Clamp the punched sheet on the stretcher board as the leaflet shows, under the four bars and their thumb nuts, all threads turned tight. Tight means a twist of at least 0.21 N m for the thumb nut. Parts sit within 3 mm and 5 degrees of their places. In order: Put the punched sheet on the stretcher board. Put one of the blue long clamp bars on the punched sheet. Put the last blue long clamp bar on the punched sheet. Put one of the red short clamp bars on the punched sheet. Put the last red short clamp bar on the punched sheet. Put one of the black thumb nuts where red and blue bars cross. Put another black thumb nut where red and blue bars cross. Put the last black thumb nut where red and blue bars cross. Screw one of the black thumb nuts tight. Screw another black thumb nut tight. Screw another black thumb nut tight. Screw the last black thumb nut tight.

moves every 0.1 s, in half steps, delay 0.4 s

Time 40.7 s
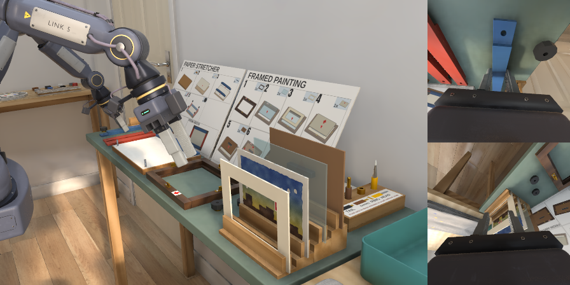C518 R484570432541591489526500596042e387489445 L405610642537590523448500586028e339501595

L498482500
hold
hold
hold
hold
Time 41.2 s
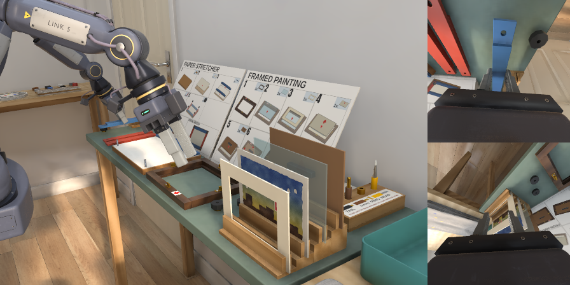C518 R484570432541591489526500596042e387489445 L405602641537590523448500585028e335498592

hold
hold
L498500498
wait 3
L483478489502508496500
L468458478504518494500
L463444462505528492500
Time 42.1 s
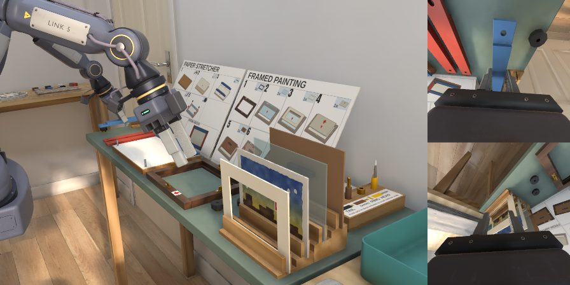C518 R484570432541591489526500596042e387489445 L405602641537590523448500586028e335498592

L470448450505534492500
L484456437504538494500
L495464430502538496500
L507474427502538498500
L515482427502538498500
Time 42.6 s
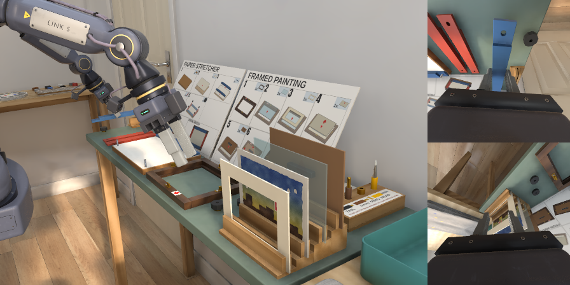C518 R484570432541591489526500596042e387489445 L399592634546587519464499593028e321492591

L521488422500540500500
L523492422500540500500
L527496426500538502500
L531502428500538502500
L533506428500538502500
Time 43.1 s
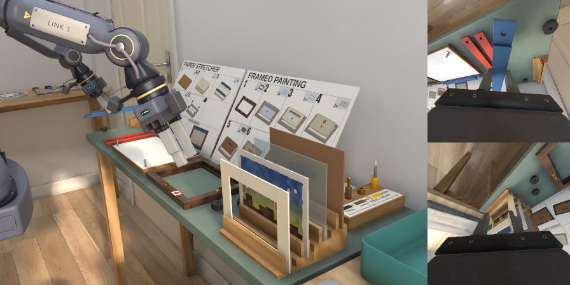C518 R484570432541591489526500596042e387489445 L401586615551586503498497600028e312490589

L533508428500538502500
L533510430500538502500
L533512432500538502500
L533516434500540504500
L534516440500538504500
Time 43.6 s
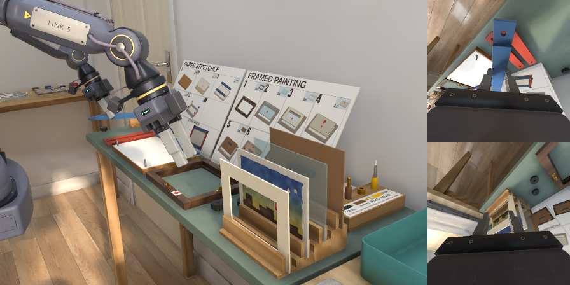C518 R484570432541591489526500596042e387489445 L410587596547587486533497594028e318492591

L532520444500538502500
L530522446500538502500
L527524450500538502500
L525524454500538502500
L520522465500532502500
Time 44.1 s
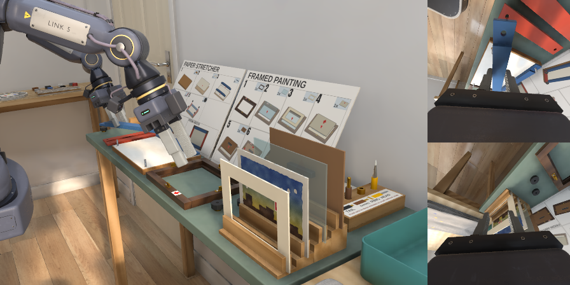C518 R484570432541591489526500596042e387489445 L419592579536589472564498577028e331497595

L514518475500524502500
L507508487500514500500
L500502496
hold
hold
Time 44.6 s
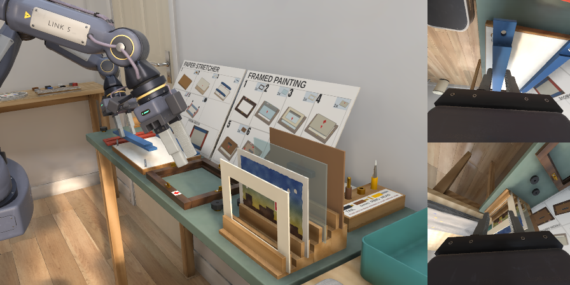C518 R484570432541591489526500596042e387489445 L425598569524590463584500554028e344505597

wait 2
L498498498
L496498494
L495500490
L495500490
L493500490
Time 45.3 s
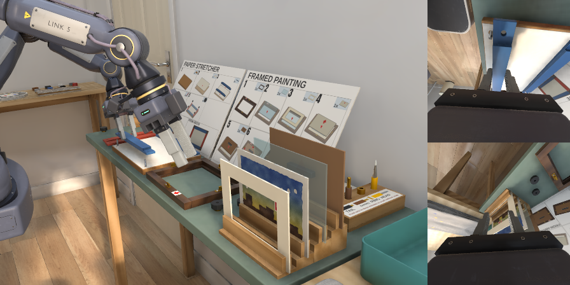C518 R484570432541591489526500596042e387489445 L425599568523590462585500553028e345506597

L493500490502502500500
L493500488
L495500488500500500500
L495500490
L495500490
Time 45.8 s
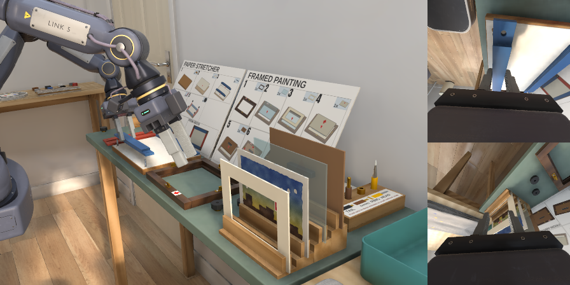C518 R484570432541591489526500596042e387489445 L425599565523590463585500552028e345505596

L493500490
L493504490
L496506494
L498508498
L498510500
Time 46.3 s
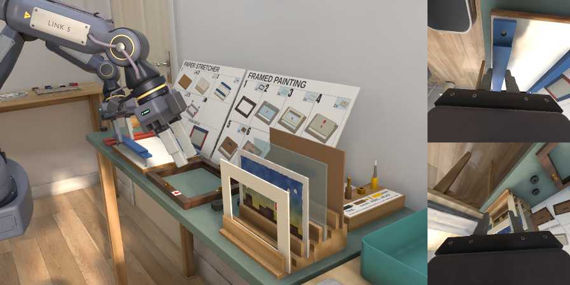C518 R484570432541591489526500596042e387489445 L424600563523590463585500552028e345504595

L498510500
L496510500
L496510500
L496510500
L498510500
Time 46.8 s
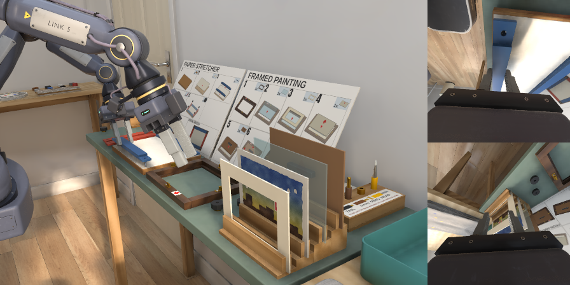C518 R484570432541591489526500596042e387489445 L423602562523590463585500552028e346505595

L498508500
L498506500
L496504500
L496504500
hold
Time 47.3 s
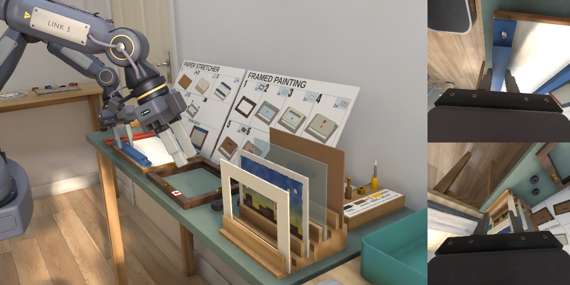C518 R484570432541591489526500596042e387489445 L423605562523590463585500552028e347506596

L498500500
hold
hold
L498498500500500500510
hold
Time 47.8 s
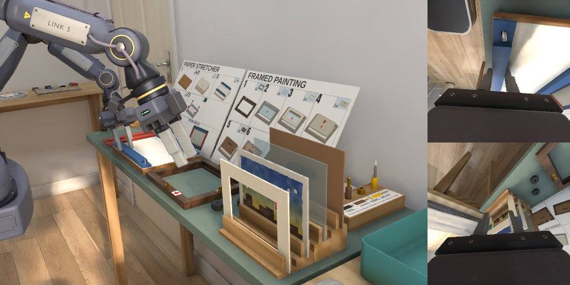C518 R484570432541591489526500596042e387489445 L423606562523590463585500552028e348507596

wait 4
L496492502e497494492
L494476504
L493460509500496500496
L491450517500488500500
L492452523500478500500
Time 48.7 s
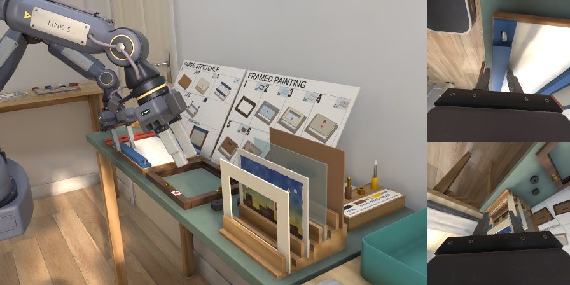C518 R484570432541591489526500596042e387489445 L423606562523590463585500552038e347506596

L492464527500468500500
L492476529500464500500
L488482533500462500500
L488486535500462500500
L488488535500460500500
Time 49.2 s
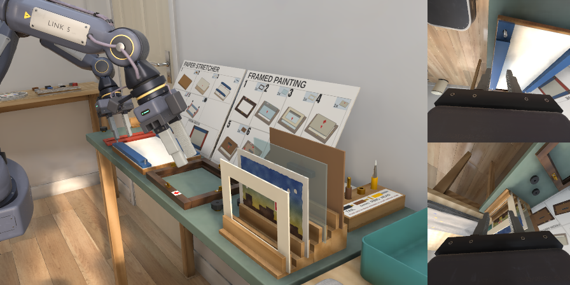C518 R484570432541591489526500596042e387489445 L422595566528590467577500564034e339500593

L488490535500462502500
L489492537500462502500
L489496539500462500500
L487500539502462500500
L487500541502460500500
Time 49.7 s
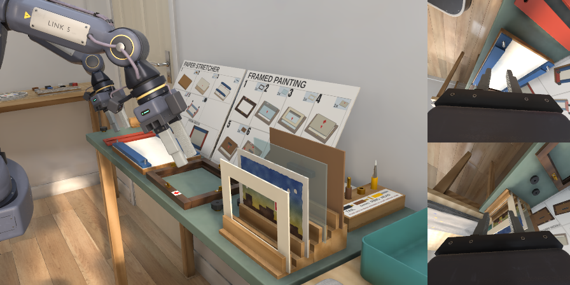C518 R484570432541591489526500596042e387489445 L419592575537590478550500586034e332495589

L487502539500462500500
L489506539500462502500
L489510539500462502500
L491512539500462500500
L491512539500462500500
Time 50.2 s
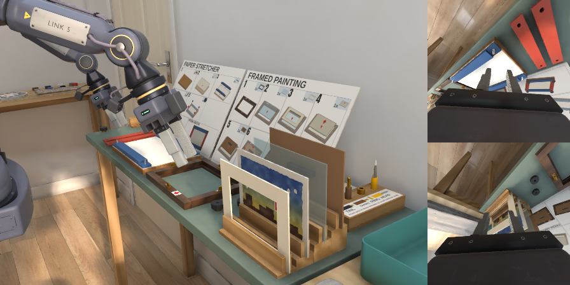C518 R484570432541591489526500596042e387489445 L416592586542590492517500599034e329491584

L493514537500462500500
L492516535502462502500
L492520535502460502500
L496520532500460500500
L498520528500464500500
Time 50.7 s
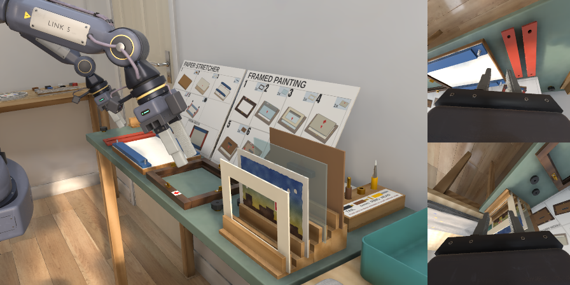C518 R484570432541591489526500596042e387489445 L415595595542591506483501599034e333490578

L498518522500472500500
L499512514502480500500
hold
L498500500500498500500
hold
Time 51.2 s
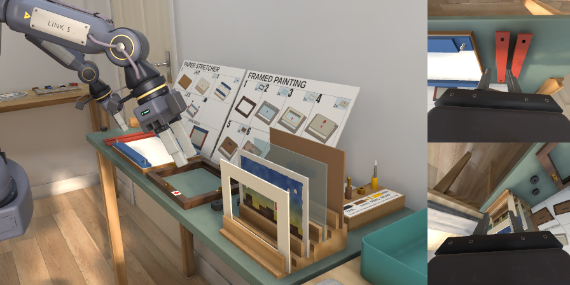C518 R484570432541591489526500596042e387489445 L414600603536591520452500588034e341492571

hold
L502510504
L506520506
L509528507
L508528505
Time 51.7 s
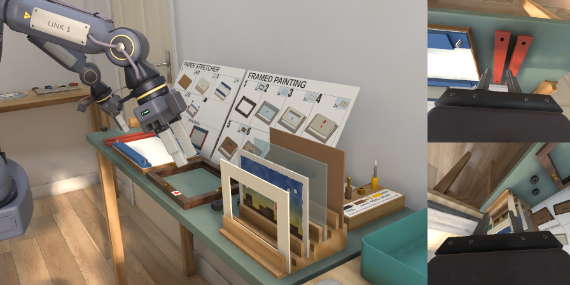C518 R484570432541591489526500596042e387489445 L414601604536591521449500586034e343492569

L509526507
L508524505
L506520506
L504516504
hold
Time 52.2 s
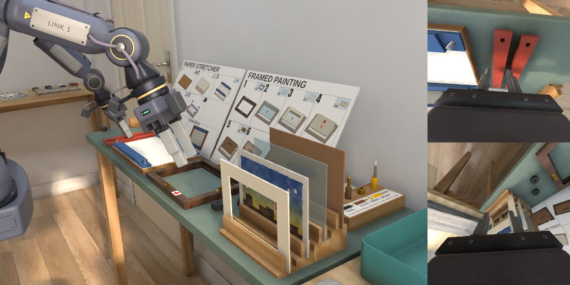C518 R484570432541591489526500596042e387489445 L417608605535591521449500586034e349496571

hold
hold
L498498500500502500467
hold
L498498500500500500500
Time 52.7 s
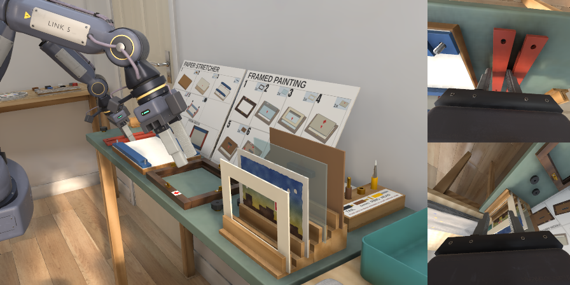C518 R484570432541591489526500596042e387489445 L418611606536591521449500586034e352498572

hold
L498500500
hold
L498494502
L498484502
L498470500
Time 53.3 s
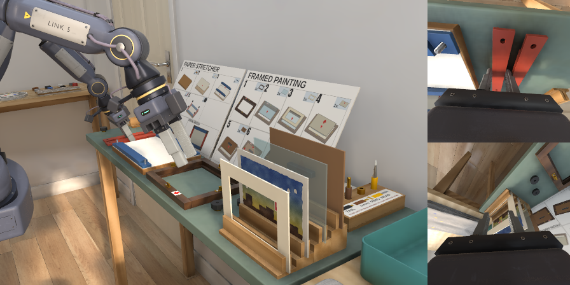C518 R484570432541591489526500596042e387489445 L418611606536591521449500586027e352498572

L498462500
L498458500
L498466500
L498476500
hold
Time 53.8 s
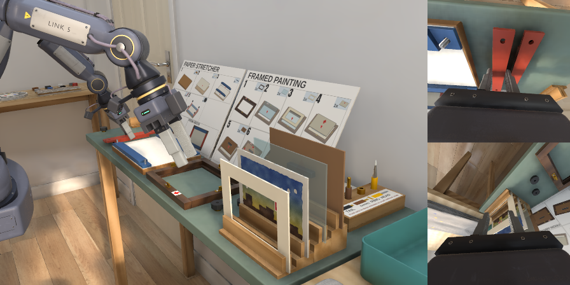C518 R484570432541591489526500596042e387489445 L418606606535591521449500586027e348496572

hold
hold
L509480483498500498500
L523464462496500496500
L542454439496500496500
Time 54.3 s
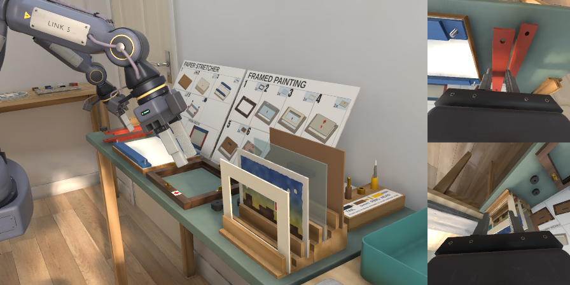C518 R484570432541591489526500596042e387489445 L418601606535591521449500586027e345494571

L553458424496500498500
L558468416
L560478414
L560486410498500500500
L560492406
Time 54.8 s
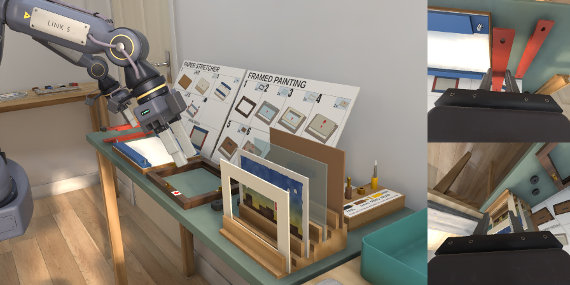C518 R484570432541591489527500596042e387489445 L426594595537591519449503586027e345492565

L554500406500500500500e539524433
L550506406502500500500
L549512402
L547518403502500500500
L544526407504500500500
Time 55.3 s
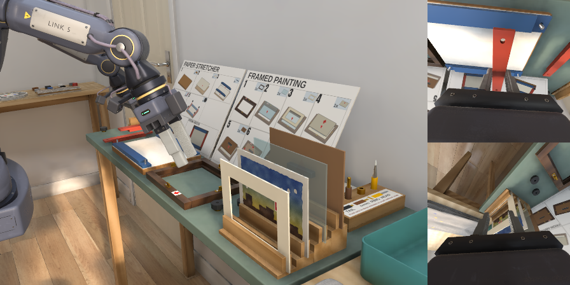C518 R484570432541591489526500596042e387489445 L442591571536592518449504586027e354496550

L540530413504498500500
L530526436
L519520461
L507508485500500500500
L502502496
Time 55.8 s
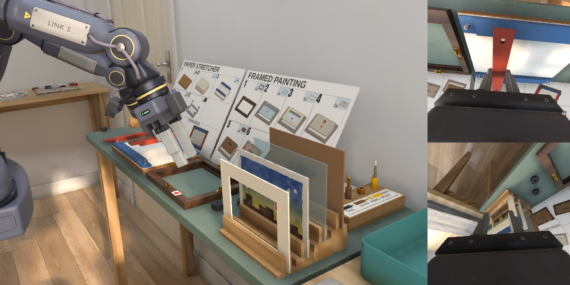C518 R484570431541591489526500596042e387489445 L454596547535591521448500585027e363507532

hold
hold
hold
hold
hold
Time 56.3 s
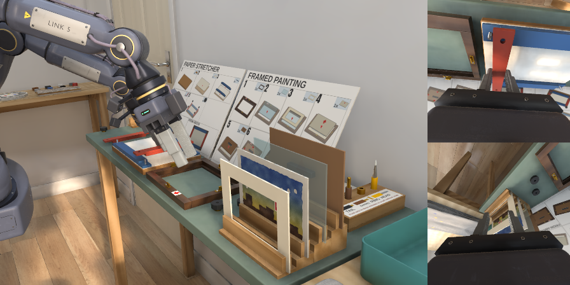C518 R484570432541591489526500596042e387489445 L457599541535591521448500585027e366511529

L496496502
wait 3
L500498498
L504500496
L506502494
L506502494
L506502494
L506502494
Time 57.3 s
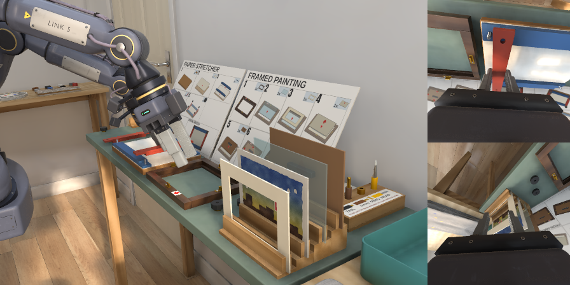C518 R484570432541591489526500596042e387489445 L457599541535591521448500585027e366511529

L506502494
L506502494502502498500
L506502494
L506502494
L504504496
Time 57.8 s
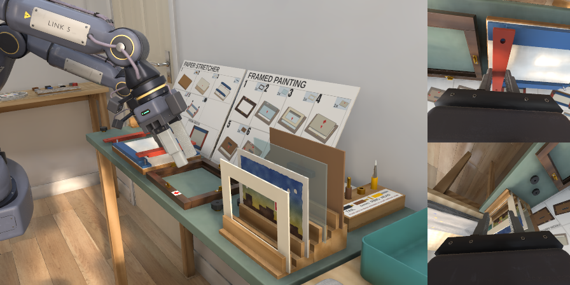C518 R484570432541591489526500596042e387489445 L459600539535591521448500585027e368513528

L500508498
L500508498
L500508498
L500508500
L498510500
